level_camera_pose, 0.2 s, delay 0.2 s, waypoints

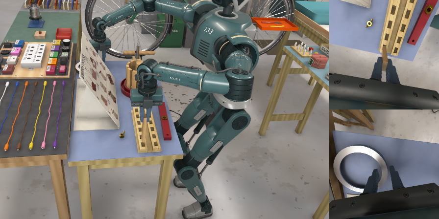R -281 827 1551, 0 100 0, 86 0 50, 28. L -7 716 915, 0 100 0, 98 0 19, 11. Base. Camera 872, 6 59 81, 100 -9 0
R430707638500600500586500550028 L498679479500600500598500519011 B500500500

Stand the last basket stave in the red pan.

L497667482500600500598500519000
